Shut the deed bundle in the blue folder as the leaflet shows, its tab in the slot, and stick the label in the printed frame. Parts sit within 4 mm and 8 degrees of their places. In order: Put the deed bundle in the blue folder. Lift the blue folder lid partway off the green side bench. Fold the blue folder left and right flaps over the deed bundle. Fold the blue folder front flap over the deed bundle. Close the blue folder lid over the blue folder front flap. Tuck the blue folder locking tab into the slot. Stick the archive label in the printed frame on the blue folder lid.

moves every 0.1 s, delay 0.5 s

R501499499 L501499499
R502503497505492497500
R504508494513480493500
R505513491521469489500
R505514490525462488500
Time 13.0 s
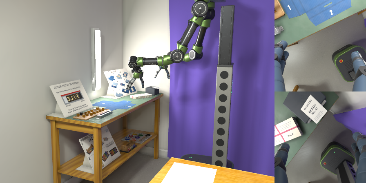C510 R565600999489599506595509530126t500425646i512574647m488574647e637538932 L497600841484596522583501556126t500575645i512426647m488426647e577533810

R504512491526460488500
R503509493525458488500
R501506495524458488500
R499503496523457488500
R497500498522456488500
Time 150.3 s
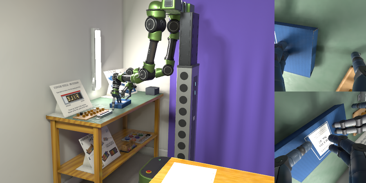C510 R473634893463582456447443437034t500474646i512525647m488525647e569569894 L456642858505598519470519407126t500575646i512425646m488426646e519568805

R499501494t500497501
R498502493
R498502492 L504510497i500512504
R498503492
R498503492
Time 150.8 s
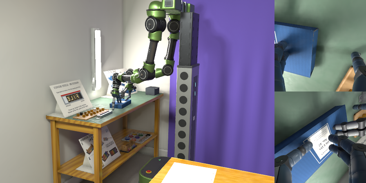C510 R472635892463582457447443437033t500475645i512525647m488525647e568569893 L456642859505598519470519407126t500575646i512426647m488426647e519568805

R499504492t500501501 Lm500509504
R499504493 Lm500509503
Rt500502501 Li500511503
Rt500503501
Rt500503501 Lm500508503
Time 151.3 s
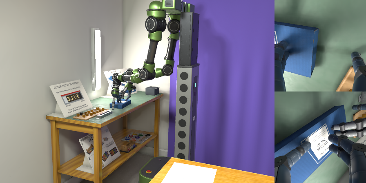C510 R472634891463583457447444436036t500472645i512525647m488525647e568569893 L456642859505598519470519407126t500575646i512427647m488427647e519568805

Rt500504501 L504510497
Rt500504500
hold
Rt500504500
Rt500504500 Lm500508503
Rt500505500 Li500510504
hold
R499503493
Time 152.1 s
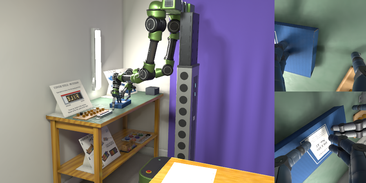C510 R472634891464583458447444436035t500472646i512525647m488525647e567569893 L456642859504598519470519407126t500575646i512426647m488426647e519568805

R499501493
Rt500506499
R499500494
R499499494
Rt500508499
R499498494t500509498
R500498495t500510498
Rt500511498
R499498495
R499498495t500512497 Lm500507503
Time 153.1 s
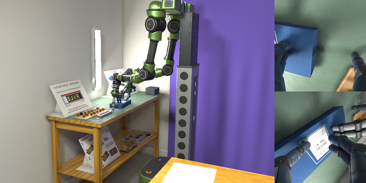C510 R471634890463583457447444436037t500470646i512525647m488525647e568569893 L456642859505598519470519407126t500575646i512426647m488426647e519568805

Rt500512497
Rt500513497
Rt500512497 Lm500507502
hold
Rt500512497
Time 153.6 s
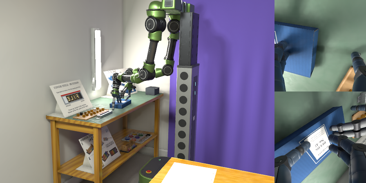C510 R471633890463583457447444436037t500471646i512525647m488525647e568569893 L456642858505598519470519407126t500575646i512426647m488426647e519568805

hold
hold
R498499495
hold
R498498495t500510498
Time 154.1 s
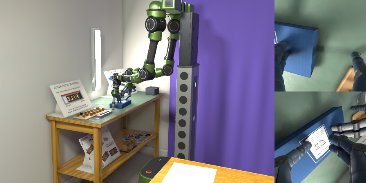C510 R472633890464583457447444436034t500474645i512525647m488525647e568569893 L456642858505598519470519407126t500575646i512426647m488426646e519568805

R498498495
R498498495 Li500510504
R498498496t500506500
Rt500500501 Lm500507503
Rt500497501 Li500511504
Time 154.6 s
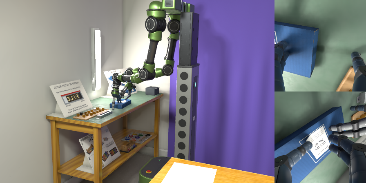C510 R472632890464583457447444436031t500477645i512525647m488525647e568569893 L456642858505598519470519407126t500575646i512426647m488426646e519568805

Rt500496501
Rt500495501 Li500512504
Rt500494501
Rt500493501 Lm500508504
Rt500493502
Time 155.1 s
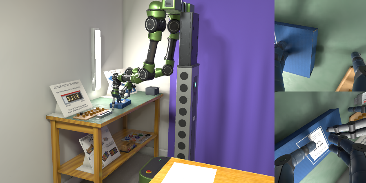C510 R471631888464582456447443437025t500482644i512525647m488525647e568569893 L456642858505598519470519407126t500575646i512425646m488425646e519568805

Rt500493502
Rt500498501 Lm500509503
Li500512504
Rt500501499
R500500500500499500500t500506499i500495500m500496500
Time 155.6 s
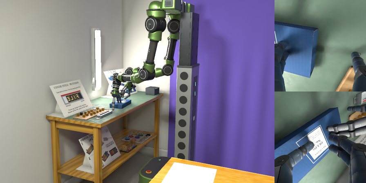C510 R471631889463582456447443437033t500475645i512525647m488525647e568569893 L456642858505598519470519407126t500575646i512426646m488425647e519568805

R501502500502496499500t500507500i500494500m500495500
R501503500503492498500t500505500m500495500
R501504500505490497500t500505500i500494500m500495500
R501504500505489496500t500506500i500494500m500495500
R501505500506488496500i500494500m500495500
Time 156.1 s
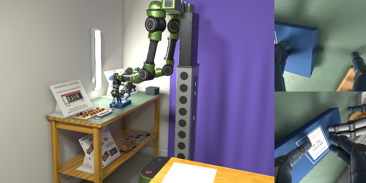C510 R471631889463582456448443437030t500476646i512523647m488523647e568569893 L456642858505598519470519407126t500575646i512426646m488426647e519568805

R501507501506487496500t500506500i500494500m500495500
R501507502507487496500t500506500i500494500m500495500
R502507502508487496500t500506500i500494500m500495500
R502505503507490497500t500506500i500494500m500495500 Lm500509503
R502504503506492498500t500506500i500494500m500495500
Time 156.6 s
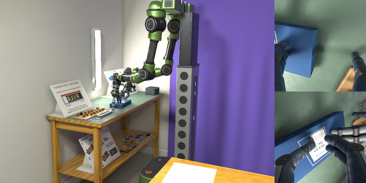C510 R472633889474587457455450426014t500484646i512514647m488516647e564569893 L456642858505598519470519407126t500575646i512426646m488426647e519568805

R502503503505495498500m500495500
R502503503504496498500t500500499i500499499m500494500
R502503502503497499500t500506497i500493497m500496498
Rt500512494i500489495m500493496
Rt500517491i500486493m500490494
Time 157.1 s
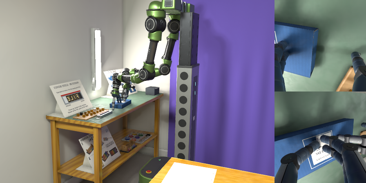C510 R472636890484591462465459416000t500492646i512508648m488510647e561568893 L456642858505598519470519407126t500575646i512426646m488426646e519568805

Rt500515492
Ri500485493
hold
Rt500514493
hold
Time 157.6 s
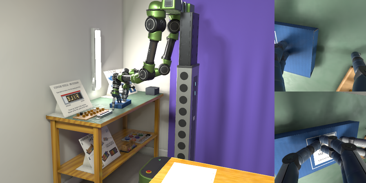C510 R473637891487593465468463413000t500494645i512507647m488507646e560568893 L456642858505598519470519407126t500575646i512426646m488426646e519568805

hold
R500498501498500500500
R500496502497500501500
R500495503495500502500
R500493504493500503500 Li500512505
R500492505489500504500
R500492506485500506500
R500491506481500507500 Lm500510504
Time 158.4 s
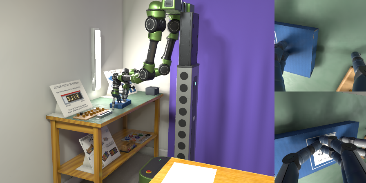C510 R473637891487592464468461413000t500494645i512506647m488507646e560568893 L456642858505598519470519407126t500575646i512426646m488426646e519568805

R499491506480500508500m500492496 Li500514505
R499491506479500508500 Lm500511504
R499491506481500508500t500518490m500496498 Li500515505
R499492505486500506500i500487494m500499500 Li500516505m500512505
Lm500513505
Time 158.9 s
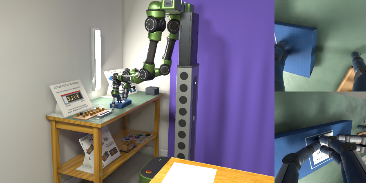C510 R473635892482584449471446421000t500493646i512506647m488505645e563569894 L456642858505598519469519407126t500575646i512424646m488424646e519568805

Rt500520490i500489495m500495498
Rt500518491i500489495 Li500516505
Rt500514493i500495497m500498499 Li500517505m500514504
Ri500495498
Rt500514493i500494497m500498499 Lm500514504
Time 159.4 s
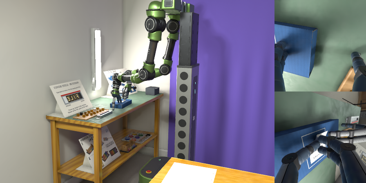C510 R472634893475568431476427436000t500491646i512503646m488501644e564569896 L456642859505598519469519407126t500575646i512424646m488424646e520568805

Rt500515493m500497499 Li500517505
Rt500516492i500493496m500496498 Lm500514505
Rt500516492i500492496 Li500517505
Rt500517491i500491495m500495497 L503509497489500503500
L504508498485500504500m500515505
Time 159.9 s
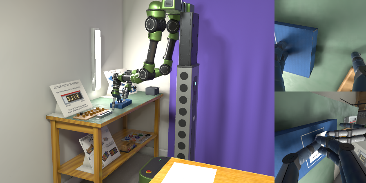C510 R472633893475567430477426437000t500493646i512501645m488501644e564569896 L457642859505598519469519407126t500575646i512425646m488425646e519568805

R500497501m500495498 Li500518506
R500496501 L504511498488499503500
R500495501 Li500518506m500515505
R500495501 L504513497
R500494501i500491496 Lm500516505
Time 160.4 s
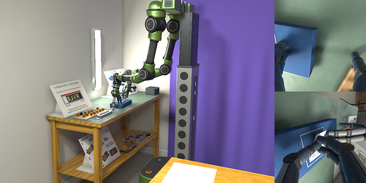C510 R472633893475567430477426437000t500494646i512501645m488500643e564569897 L457642859504599515469516406126t500575646i512425646m488425646e519568806

Rt500512494i500495498m500499499
R500495501t500510495i500497499m500500501 Li500518506
Rt500510496i500496498m500499500 Li500518506
Rt500511495i500494497m500497499 Li500518506m500515505
Ri500494497
